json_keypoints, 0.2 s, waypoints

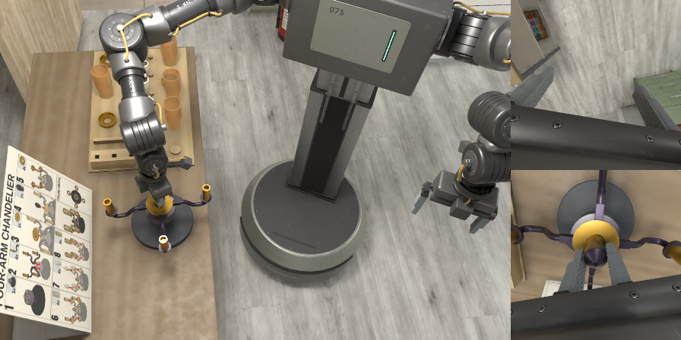R 545 -362 152, 0 0 -100, 63 77 0, 28. L 506 291 444, 0 0 -100, 0 100 0, 110. Base. Camera 1109 33 1369, -52 -13 -85, -34 94 6
{"right": {"points": [544.4, -362.1, 272.5, 529.4, -381.2, 152.5, 560.0, -343.7, 152.5]}, "left": {"points": [506.0, 291.4, 564.2, 506.0, 356.4, 444.2, 506.1, 226.4, 444.3]}, "base": [0.0, 0.0, 0.000]}

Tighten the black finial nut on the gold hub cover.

{"right": {"points": [543.8, -362.9, 273.3, 526.6, -386.6, 153.3, 561.7, -339.8, 153.3]}, "left": {"points": [506.0, 291.0, 564.3, 505.8, 356.1, 444.3, 505.9, 226.1, 444.3]}, "base": [0.2, 0.0, 0.000]}
